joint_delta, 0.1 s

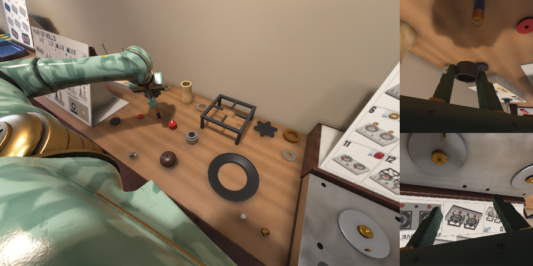R joints 51 101 -40 121 129 -61 -7, 440 -377 149, 45 41 -80, -67 74 0, 79. L joints 111 99 -105 130 80 -100 114, 406 524 93, 40 46 -80, -76 65 0, 32. Torso joints 282. Base. Head 41 50. Camera 148 50 432, 49 42 -77, 65 -76 0

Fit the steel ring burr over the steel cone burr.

R500500500500500500499500 L516494540512552476462468
